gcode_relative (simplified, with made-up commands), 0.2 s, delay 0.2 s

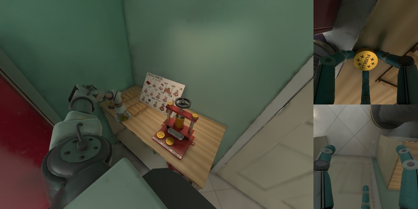R 399 -287 283, 0 0 -100, 37 93 0, 142, tips 0 -82 147, 71 41 147, -71 41 147. L 343 704 17, 6 1 -100, 41 91 4, 56, tips 0 36 146, 31 -18 146, -31 -18 146. Base. Head 44 39. Camera 86 61 684, 56 53 -64, 69 -72 0

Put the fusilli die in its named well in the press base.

T2 G91 G1 X5.6 Y-27.8 Z23.3 A-0.1 B0.1 C-0.5 S38.7
T2 M100 (thumb) 0.0 -1.0 -0.9
T2 M100 (index) -2.8 1.0 -1.1
T2 M100 (middle) 2.5 1.1 -1.2
